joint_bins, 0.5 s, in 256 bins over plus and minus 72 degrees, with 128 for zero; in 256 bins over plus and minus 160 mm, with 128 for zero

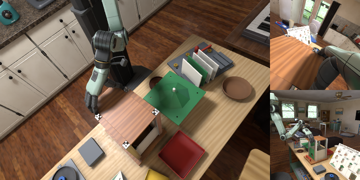R joints 49 13 122 -21 -100 40, 386 -436 295, 18 -5 -98, -11 -99 3, 115, tips 20 -25 141, 27 135 143, 5 129 147, -16 133 142. Torso joints 699. Base. Camera 770 -559 915, -43 31 -85, 78 60 -18

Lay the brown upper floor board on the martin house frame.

128 121 121 129 141 133 255 128 128 127 129 128 128 128 128 128 128 128 128 128 128 128 128
